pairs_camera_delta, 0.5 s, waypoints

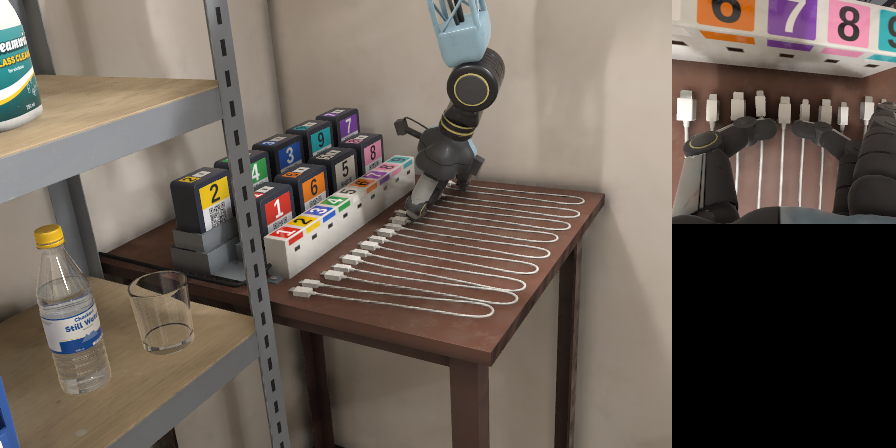R 160 -28 1304, -22 73 65, 51 -48 71, 17, tips 0 -21 156, 30 120 161, 0 20 160, -30 120 161. Base. Camera 484, -9 -92 -37

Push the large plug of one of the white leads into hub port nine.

position x=+0 y=+3 z=+1 rotation rx=+0.3 ry=+0.7 rz=+0.1 grip=+5 thumb thumb_x=+0 thumb_y=-5 thumb_z=+4 index index_x=+0 index_y=+5 index_z=-4 middle middle_x=+0 middle_y=-1 middle_z=+0 ring ring_x=+0 ring_y=+5 ring_z=-4 | base forward=+0 left=+0 turn_left=+0.0
